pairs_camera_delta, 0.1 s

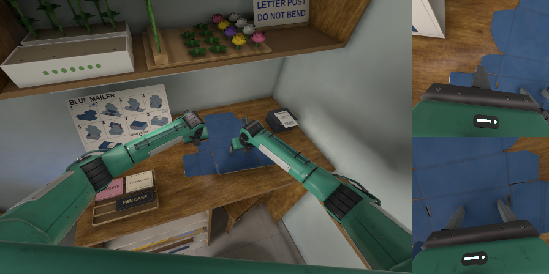R 169 65 904, -6 42 90, 97 -17 15, 79. L -46 29 885, 1 39 92, 98 -20 7, 0. Base. Camera 745, 0 -65 -76

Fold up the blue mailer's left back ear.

R: position x=+1 y=+12 z=+8 rotation rx=-0.9 ry=-0.3 rz=-0.5 grip=+1 | L: position x=-13 y=+13 z=+32 rotation rx=+1.4 ry=-3.0 rz=+2.6 grip=+1 | base forward=+0 left=+0 turn_left=+0.0
